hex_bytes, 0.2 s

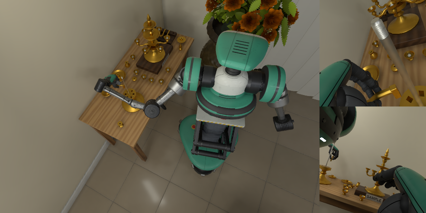R 394 1141 772, -81 59 -4, -56 -74 36, 96, tips 15 -12 123, 21 106 124, 4 106 125, -13 107 122, -28 104 102. L -385 1101 723, 13 99 7, 1 7 -100, 5, tips 14 -35 124, 24 -55 125, 6 -56 125, -10 -43 56, -22 -42 51. Base. Camera 2022, -8 89 44, 100 9 0

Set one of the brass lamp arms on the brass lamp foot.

8008008008008008000008008008008008008008008008008008008008008008007D88BC90185482D83DFFF800800800800800800800800800800800800800800800800800800
